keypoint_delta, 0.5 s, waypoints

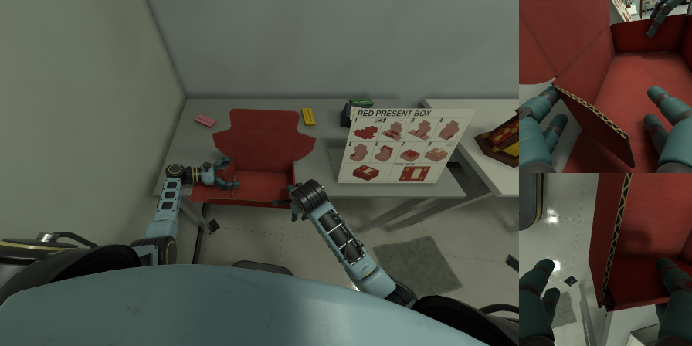R 136 611 255, 5 94 32, -13 -32 94, 110, tips 19 -63 131, 19 63 131, -19 63 131, -19 -63 131. L -106 613 386, 94 27 22, 18 17 -97, 90, tips 19 53 131, 19 -53 131, -19 -53 131, -19 54 131. Base. Head 8 58. Camera 1432, 0 85 53, 100 0 0

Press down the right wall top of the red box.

R507440494465491518488511470t500514503i500478504m500477504r500523504 L501508499495504518501501487t500499500i500509501m500501500r500493501
